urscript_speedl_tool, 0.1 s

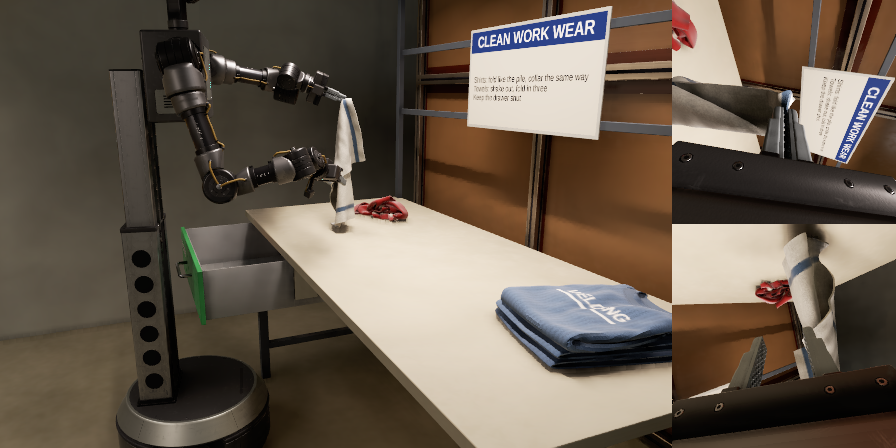R -3 306 1805, 41 44 80, -89 0 46, 44. L 22 35 2016, 92 38 9, 39 -91 -13, 4. Base. Camera 1340, 0 24 97, 100 1 0

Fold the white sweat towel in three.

speedl(in_tool([-0.010, -0.013, 0.003, -0.11, -0.03, -0.06]), a=5) # right
rq_move(153) # right
speedl(in_tool([0.002, 0.007, -0.010, -0.05, -0.15, 0.51]), a=5) # left
rq_move(255) # left
set_base([0.000, 0.000, 0.00])
